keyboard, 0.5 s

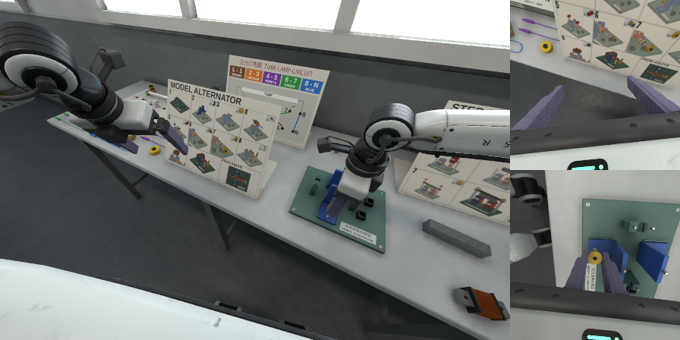R 217 420 236, 0 100 0, 54 0 84, 26. L -258 303 345, 2 91 42, 100 0 -4, 128. Base. Head 12 48. Camera 495, 0 75 66, 100 0 0

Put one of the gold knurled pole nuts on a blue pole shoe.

R> f10 q1 x26
